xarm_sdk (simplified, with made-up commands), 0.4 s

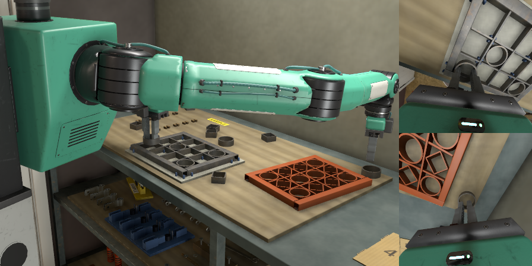R 693 -600 932, -1 1 -100, 97 24 -1, 8. L 453 14 929, 1 1 -100, -2 -100 -1, 24. Base. Camera -596 -895 1422, 78 54 -33, 57 -82 1
right.set_servo_cartesian([693.3, -599.8, 931.7, -179.5, -0.6, 103.8])
right.set_gripper_position(65)
left.set_servo_cartesian([452.5, 13.7, 928.6, -179.7, -0.5, -1.1])
left.set_gripper_position(184)
base.move(0.0, 0.0, 0.0)

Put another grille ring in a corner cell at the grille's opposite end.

right.set_servo_cartesian([699.1, -607.0, 927.4, -179.7, -0.2, 103.8])
right.set_gripper_position(71)
left.set_servo_cartesian([452.1, 13.7, 929.0, -179.7, -0.5, -1.1])
left.set_gripper_position(211)
